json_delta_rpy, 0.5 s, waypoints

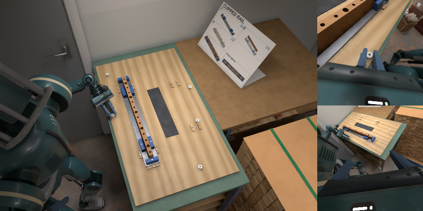R 275 -239 380, 35 71 -61, 89 -45 0, 110. L 249 335 35, 54 -55 -63, -71 -70 0, 18. Base. Camera 510 -458 1248, -2 58 -82, 100 3 0

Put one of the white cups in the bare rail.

{"left": {"position": {"x": 3.5, "y": -0.4, "z": 26.1}, "rotation": {"roll": 0.0, "pitch": 0.0, "yaw": 0.3}, "grip": 0.09}, "base": {"forward": -0.1, "left": 0.3, "turn_left": 0.0}}
